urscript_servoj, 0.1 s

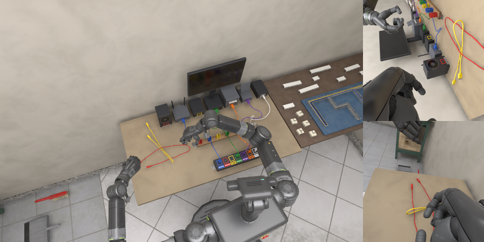R joints 80 17 -57 86 88 -78 9, 478 56 205, -29 17 -94, 49 87 0, 12, tips 18 28 107, 18 66 108, 6 44 74, -10 40 66, -21 39 59. L joints 79 89 -71 106 124 -34 -107, 518 393 227, 85 7 -53, -8 100 0, 30, tips 15 -16 124, 15 -77 125, 6 -44 74, -10 -40 66, -21 -39 59. Torso joints 250. Base. Camera -10 270 1461, 45 -16 -88, -40 -92 -4
servoj([1.3893, 0.2989, -0.9985, 1.5014, 1.5334, -1.3607, 0.1527]) # right
rq_move(224) # right
set_thumb([0.018, 0.028, 0.107]) # right
set_index([0.018, 0.066, 0.108]) # right
set_middle([0.006, 0.044, 0.074]) # right
set_ring([-0.010, 0.040, 0.066]) # right
set_little([-0.021, 0.039, 0.059]) # right
servoj([1.3716, 1.5586, -1.2363, 1.8495, 2.1697, -0.5987, -1.8690]) # left
rq_move(177) # left
set_thumb([0.015, -0.016, 0.124]) # left
set_index([0.015, -0.077, 0.125]) # left
set_middle([0.006, -0.044, 0.074]) # left
set_ring([-0.010, -0.040, 0.066]) # left
set_little([-0.021, -0.039, 0.059]) # left
set_torso([0.250])
set_base([0.000, 0.000, 0.0000])

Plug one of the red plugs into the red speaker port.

servoj([1.3893, 0.2987, -0.9986, 1.5001, 1.5337, -1.3610, 0.1517]) # right
rq_move(225) # right
set_little([-0.021, 0.039, 0.060]) # right
servoj([1.3717, 1.5576, -1.2363, 1.8487, 2.1697, -0.5990, -1.8691]) # left
set_ring([-0.010, -0.040, 0.065]) # left
set_little([-0.021, -0.039, 0.060]) # left
set_base([-0.003, 0.041, -0.0448])
